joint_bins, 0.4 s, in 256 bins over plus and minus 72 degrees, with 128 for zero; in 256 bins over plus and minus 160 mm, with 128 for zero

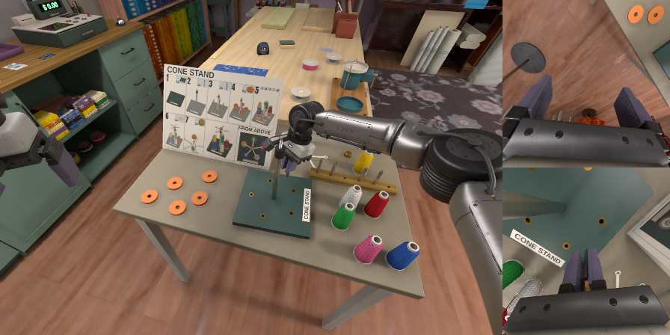R joints 96 38 -110 65 -66 75 97, 644 -302 97, -6 20 -98, 97 26 0, 10. L joints 118 37 -102 87 112 -97 48, 556 217 337, 0 0 -100, 0 -100 0, 94. Torso joints 574. Base. Head -20 47. Camera 235 -27 603, 64 -23 -73, -34 -94 0

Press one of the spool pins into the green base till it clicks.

125 116 130 117 128 131 117 0 128 128 128 128 128 128 128 255 128 128 128 128 128 128
